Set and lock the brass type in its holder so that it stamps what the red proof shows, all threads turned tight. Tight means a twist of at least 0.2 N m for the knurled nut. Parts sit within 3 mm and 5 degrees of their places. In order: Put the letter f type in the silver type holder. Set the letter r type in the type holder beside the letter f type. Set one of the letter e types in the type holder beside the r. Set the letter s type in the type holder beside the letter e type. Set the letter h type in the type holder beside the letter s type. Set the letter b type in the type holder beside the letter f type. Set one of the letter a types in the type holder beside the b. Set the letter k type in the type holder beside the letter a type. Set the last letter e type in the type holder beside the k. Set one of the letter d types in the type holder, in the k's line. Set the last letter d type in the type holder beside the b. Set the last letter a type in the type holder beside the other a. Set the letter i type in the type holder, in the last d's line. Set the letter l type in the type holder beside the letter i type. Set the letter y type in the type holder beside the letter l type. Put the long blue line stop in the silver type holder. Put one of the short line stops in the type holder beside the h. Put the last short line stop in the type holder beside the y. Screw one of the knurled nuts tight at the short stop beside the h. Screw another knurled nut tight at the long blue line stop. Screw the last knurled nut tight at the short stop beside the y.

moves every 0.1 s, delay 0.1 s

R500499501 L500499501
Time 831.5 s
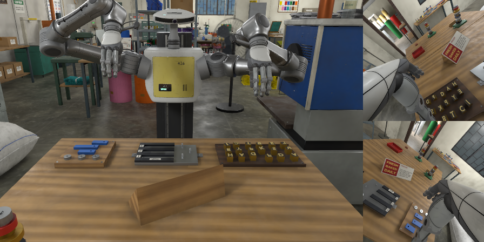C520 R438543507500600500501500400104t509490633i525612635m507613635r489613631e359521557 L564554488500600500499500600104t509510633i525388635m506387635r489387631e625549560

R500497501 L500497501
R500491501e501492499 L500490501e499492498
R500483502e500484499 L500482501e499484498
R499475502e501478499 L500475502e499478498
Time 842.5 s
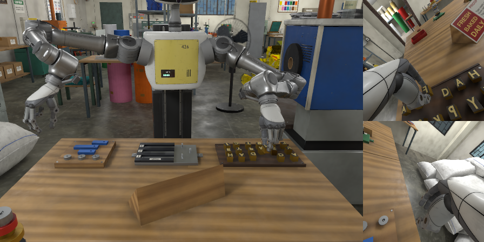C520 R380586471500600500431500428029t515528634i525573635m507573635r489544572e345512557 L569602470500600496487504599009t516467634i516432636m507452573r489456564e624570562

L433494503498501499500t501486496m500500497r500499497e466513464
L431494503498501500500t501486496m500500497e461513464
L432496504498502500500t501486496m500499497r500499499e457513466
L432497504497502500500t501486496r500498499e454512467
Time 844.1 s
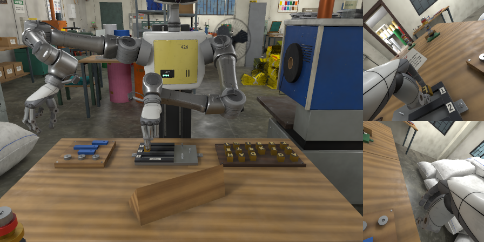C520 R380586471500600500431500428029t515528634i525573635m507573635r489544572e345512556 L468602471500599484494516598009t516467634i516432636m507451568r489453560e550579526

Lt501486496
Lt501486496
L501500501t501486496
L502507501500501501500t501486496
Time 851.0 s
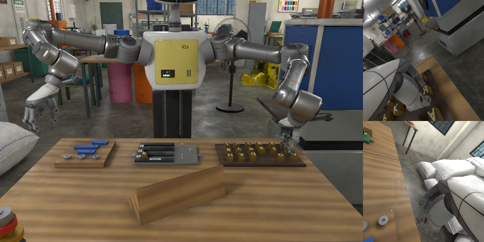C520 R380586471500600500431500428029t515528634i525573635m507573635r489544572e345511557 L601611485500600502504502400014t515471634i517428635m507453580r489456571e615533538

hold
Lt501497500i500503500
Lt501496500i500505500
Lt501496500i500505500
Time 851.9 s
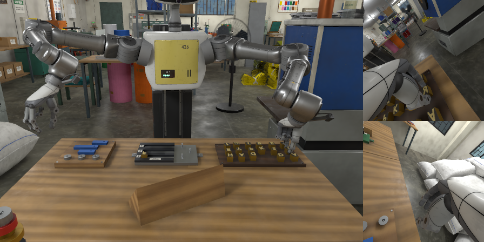C520 R380586471500600500431500428029t515528634i525573635m507573635r489544572e345511557 L601611485500600502504502400009t515468634i517433635m507453577r489456568e615533538

L499480501t501486496i502513496m500500497r500500497e499487498
L496475501499498500500t501486496m500500497r500500497e497477496
L489480500497492499500t501486496m500500497r500499497
L479490500494484499500t501486496m500500497r500499497
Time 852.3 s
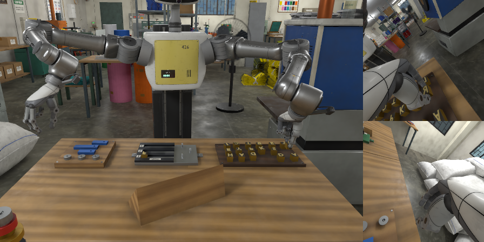C520 R380586471500600500431500428029t515528634i525573635m507573635r489544572e345511557 L598602485501600500509500400009t516468634i517433635m507453573r489456565e615525538

L459496499489470497500t501486496m500500497r500499497
L440496497485457495500t501486496m500500497r500499497
L430494497485451493500t501486496m500500497
L427494496488450492500t501486496m500499498r500499498
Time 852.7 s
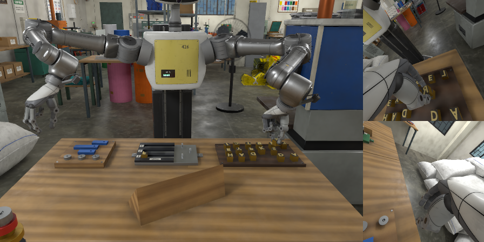C520 R380586471500600500431500428029t515528634i525573635m507573635r489544572e345511557 L580601483511598486552483416009t516468634i517433635m507453570r489455561e618522542

L427496495491450493500t501486496m500499498r500499499e486488488
L427497493494450494500t501486496m500499499
L428497492497450496500t501486496
L428498492498450499500t501486496
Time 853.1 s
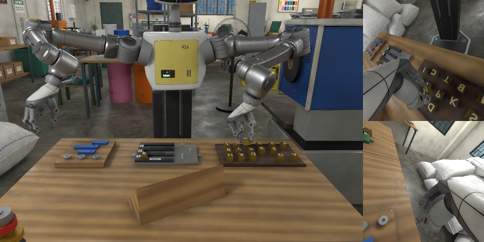C520 R380586471500600500431500428029t515528634i525573635m507573635r489544572e345511557 L551600480533594493590466473009t516468634i517433635m507452568r489454560e610517534

L430499492498450503500t501486496e467494477
L432500492497451507500t501486496
L434500494494452510500t501486496e477512484
L437501495492454511500t501486496e485539487
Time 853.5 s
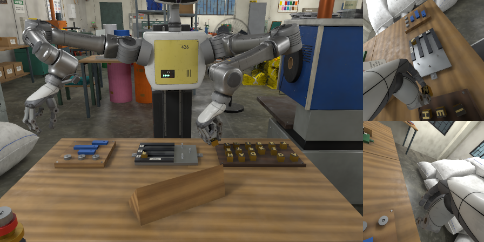C520 R380586471500600500431500428029t515528634i525573635m507573635r489544572e345511557 L518600476524596515582472549009t516468634i517433635m507451568r489454560e598516526

Re501501497 L437503496489454511500t501486496e481563487
L435504496485451512500t501486496e468568485
L433504497480451511500t501486496
L433502498478453508500t501486496
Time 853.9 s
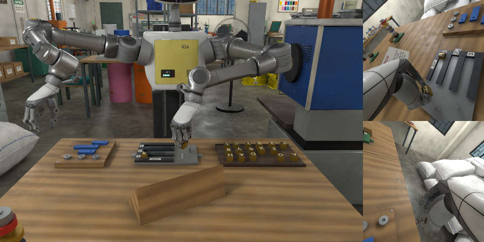C520 R380586471500600500431500428029t515528634i525573635m507573635r489544572e345511557 L494602474504600508541491591009t516468634i517433635m507451568r489454560e584540519

L446501500481463505500t501486496
L465501501486475502500t501486496
L484500501492487500500t501486496
L496500501t501486496
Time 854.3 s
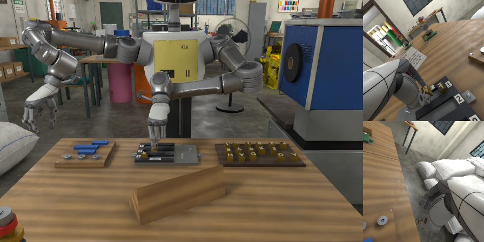C520 R380586471500600500431500428029t515528634i525573635m507573635r489544572e345511556 L474603472500599486495514599009t516468634i517433635m507451568r489454560e561551515

hold
hold
hold
R500499501
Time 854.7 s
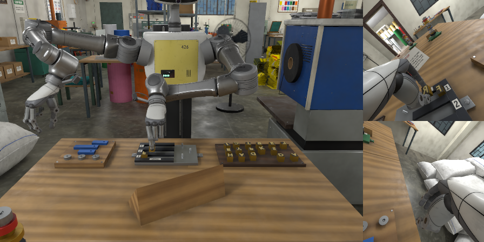C520 R380586471500600500431500428029t515528634i525573635m507573635r489544572e345511557 L473603472501599484494516599009t516468634i517433635m507451568r489454560e561551515

L500498501
hold
L500498502
hold
hold
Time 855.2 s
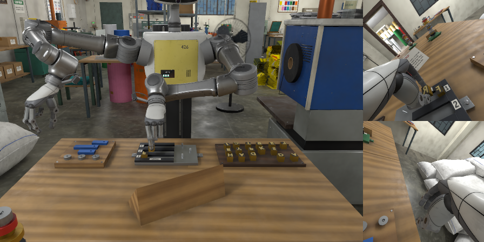C520 R380586471500600500431500428029t515528634i525573635m507573635r489544572e345511556 L473603472501599484494516599009t516468634i517433635m507451568r489454560e560551515

hold
L501507500499500501500e500503501
L501514499499500502500e501508502
L501513500499500502500e500509502
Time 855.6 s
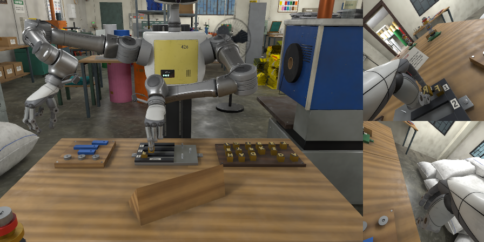C520 R380586471500600500431500428029t515528634i525573635m507573635r489544572e345511556 L473606471500599483494517598009t516468634i517433635m507451568r489454560e560553516

L500508501e498505501
L500503502
L500501503
L500500501503500500500
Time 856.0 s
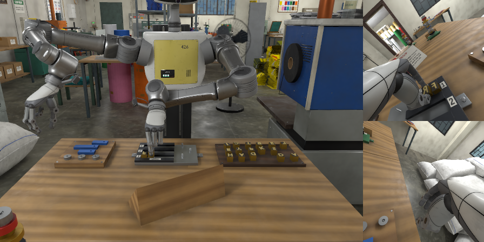C520 R380586471500600500431500428029t515528634i525573635m507573635r489544572e345511556 L473608472499599483493517598009t516468634i517433635m507451568r489454560e560554516

L500501499507500500500
L499501498510500500500
L498502497509500500500
L498501498505500500500
